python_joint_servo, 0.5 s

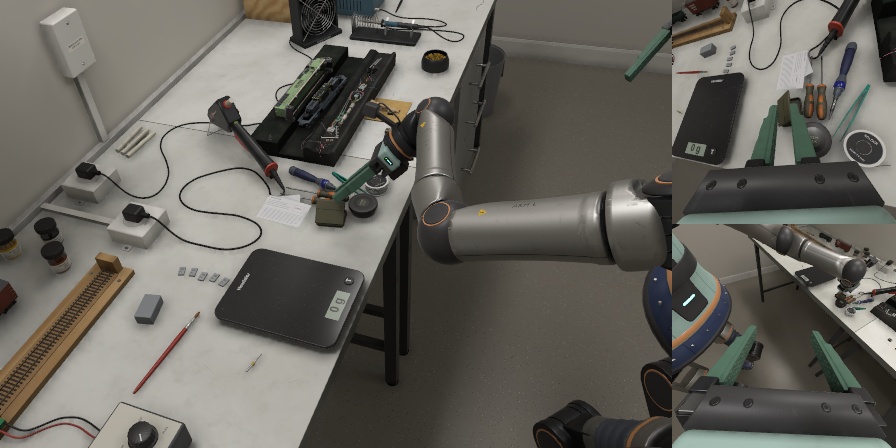R joints 47 37 -26 113 -71 88 -36, 364 -63 264, -16 84 -53, 98 18 -1, 80. L joints 56 34 -58 73 12 -98 -105, 581 413 66, 27 70 -66, 80 -55 -25, 17. Torso joints 286. Camera -225 730 796, 69 -26 -68, -41 -91 -7
right.servo_j([0.822, 0.650, -0.447, 1.977, -1.240, 1.532, -0.637])
right.gripper.move(0.080)
left.servo_j([0.972, 0.601, -1.009, 1.281, 0.213, -1.709, -1.828])
left.gripper.move(0.017)
torso.move(0.286)

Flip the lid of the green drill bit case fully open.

right.servo_j([0.820, 0.651, -0.446, 1.977, -1.240, 1.532, -0.638])
left.servo_j([1.129, 0.221, -1.226, 0.569, 0.136, -1.713, -2.157])
